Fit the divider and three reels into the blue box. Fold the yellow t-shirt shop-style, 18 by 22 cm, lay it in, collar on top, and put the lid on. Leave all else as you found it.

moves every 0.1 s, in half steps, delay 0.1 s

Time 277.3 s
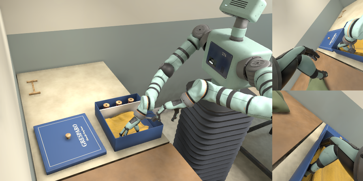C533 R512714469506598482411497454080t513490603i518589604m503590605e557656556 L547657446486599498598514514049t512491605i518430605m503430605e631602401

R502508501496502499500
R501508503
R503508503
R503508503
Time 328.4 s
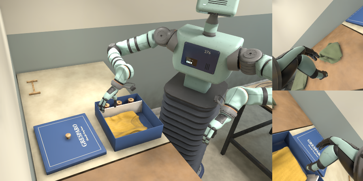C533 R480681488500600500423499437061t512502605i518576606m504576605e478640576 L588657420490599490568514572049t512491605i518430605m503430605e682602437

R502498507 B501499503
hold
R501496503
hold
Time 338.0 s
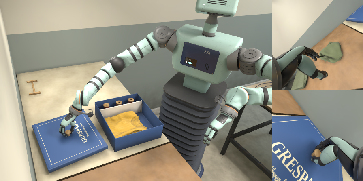C533 R431711468500600500424500435012t512526604i518551605m503550605e484646545 L588657419490599490568514572049t512491605i518430605m503430605e682602438

R502490501
hold
hold
hold
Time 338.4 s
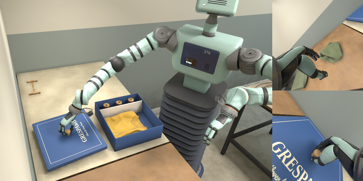C533 R431710468500600500424500435012t512526604i518551605m503550605e484646545 L588657419490599490568514572049t512491605i518430605m503430605e682602438

R503486503
R503478503
R501474503497502501500
R501470503
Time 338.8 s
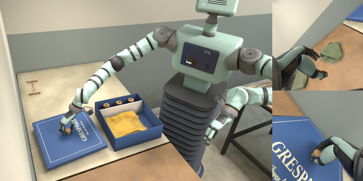C533 R431708468500600500423500436012t512526604i518551605m503550605e483646546 L588657419490599490568514572049t512491605i518430605m503430605e682602438

R504468501
R504466501
R503464503499500502500e489484509
R505464504499502502500t503512496
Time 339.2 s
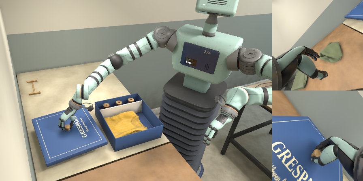C533 R431702468500600499423499436012t512526604i518551605m503550605e482644549 L588657419490599490568514572049t512491605i518430605m503430605e682602438

R505462504
R505464504
R505464504499500502500
R507466504
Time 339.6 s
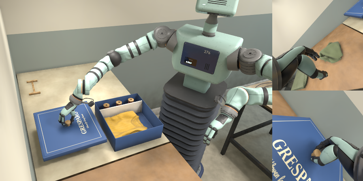C533 R432694468498600499422498437012t513526604i518551605m503550604e479641552 L588657419490599490568514572049t512491605i518430605m503430605e682602438

R507468504499502502500
R505470504
R507474504
R507476504
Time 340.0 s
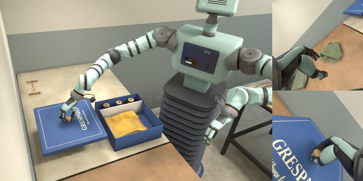C533 R433689469497600499422497438012t513526604i518551605m503550604e478639554 L588657419490599490568514572049t512491605i518430605m503430605e682602438

R505478504498500499500t501511497
R503482503
R504488501
hold
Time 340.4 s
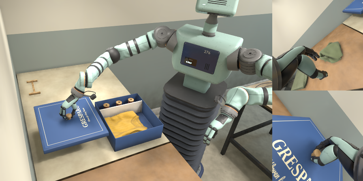C533 R434685469497600498422496438012t513526604i518551605m503550604e477638555 L588657419490599490568514572049t512491605i518430605m503430605e682602438

hold
hold
R501496503499500502500 B496502500
B486508500
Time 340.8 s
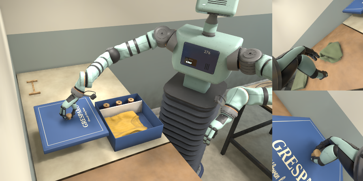C533 R434685469497600498422496438012t513526604i518551605m503550604e477638555 L588657419490599490568514572049t512491605i518430605m503430605e682602438

B474515500
R514484509 B463521501
B457525501
B458525500
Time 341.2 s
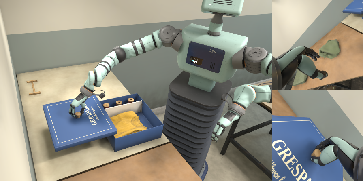C533 R443686474497600498422496438012t513526604i518551605m503550604e488638562 L598657425491599490567514573049t512491605i518430605m503430605e694602444

B464521500
B474515500
B488507500
hold
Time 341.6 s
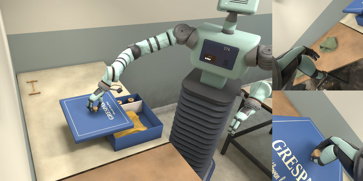C533 R463683484496600497422495438012t513526604i518551605m503550604e504638569 L618656435490599490567515572049t512492605i518430605m503430605e709602452

Rt500511497i499490497
hold
hold
hold
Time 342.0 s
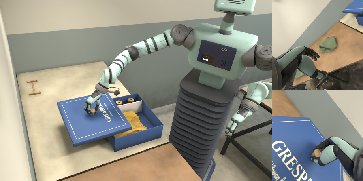C533 R460685483497600498422496438012t512526604i518551605m503550604e505638570 L615657434491599490568513573049t512492605i518430605m503430605e709602452

hold
hold
hold
hold
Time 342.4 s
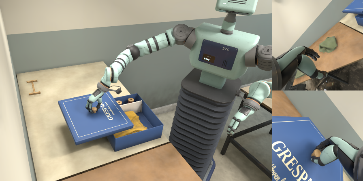C533 R462684484496600497422496438012t512526604i518551605m503550604e505638570 L617657435490599490567514572049t512492605i518430605m503430605e710602453

R512496508
R524494516
R530492518
R532494518
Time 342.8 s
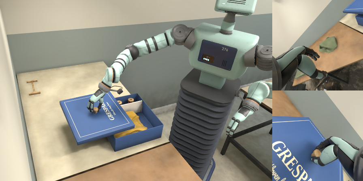C533 R464685485496600498422496438012t512526604i518551605m503550604e504638573 L616657434490599490567514573049t512492605i518430605m503430605e710602453

R535496517
R535498517
R536498518
R540498521
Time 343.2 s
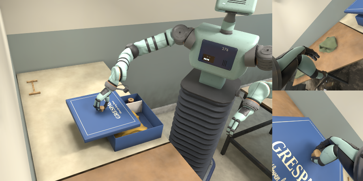C533 R471684489496600497422495438012t512526604i517551605m503550604e504639578 L616657434490599490567514573049t512492605i518430605m503430605e710602453

R539498523500502500500
R539498523
R542498521
R542498521
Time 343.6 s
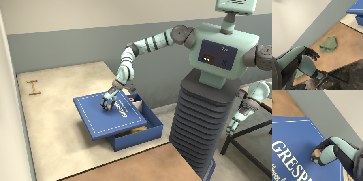C533 R479685493496600497421495438012t512526604i517551605m503550604e505641584 L616657434490599490567514572049t512492605i518430605m503430605e710602453

R540500521
R538500520
R536500520
R536502520
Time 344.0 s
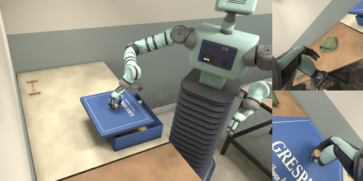C533 R489686498496600497421495438012t512526604i517551605m503550604e505642588 L616657434490599490567514573049t512492605i518430605m503430605e710602453

R535502517501502498500
R533502516
R529500515
R525502514
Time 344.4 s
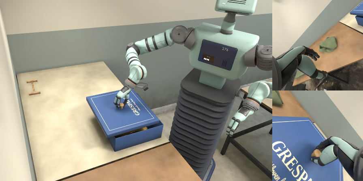C533 R496687501497600497421496439012t512526604i517551605m503550604e506643591 L616657434490599490567514573049t512492605i518430605m503430605e710602453

R523502513
R522502511
R518502510
R516502509500502500500
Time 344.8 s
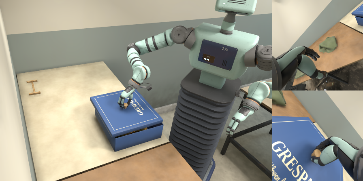C533 R501688504497600497421496439012t512526604i517551605m503550604e507644593 L616657434490599490567514573049t512492605i518430605m503430605e710602453

R514500509
R510500507
R507502504
R507502504
